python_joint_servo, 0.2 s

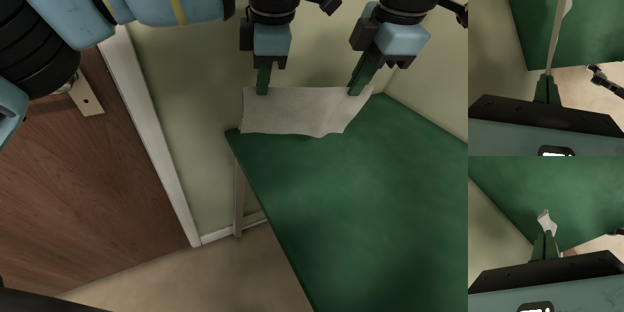R joints 141 26 -88 75 -82 98 -48, 616 -152 196, 13 2 -99, -98 -14 -13, 2. L joints 140 9 -85 71 95 -100 -19, 587 23 196, 15 2 -99, -98 -14 -15, 2. Torso joints 298. Base. Head 10 48. Camera 225 14 396, 66 12 -74, 17 -98 0
right.servo_j([2.463, 0.453, -1.528, 1.315, -1.438, 1.702, -0.833])
right.gripper.move(0.002)
left.servo_j([2.450, 0.158, -1.476, 1.242, 1.653, -1.743, -0.337])
left.gripper.move(0.002)
torso.move(0.298)
base.move(0.000, 0.000, 0.000)
head.move(0.175, 0.839)

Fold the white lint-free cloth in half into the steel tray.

right.servo_j([2.463, 0.455, -1.528, 1.315, -1.439, 1.703, -0.834])
left.servo_j([2.450, 0.155, -1.477, 1.239, 1.653, -1.744, -0.337])
base.move(0.002, -0.002, -0.023)
head.move(0.173, 0.839)
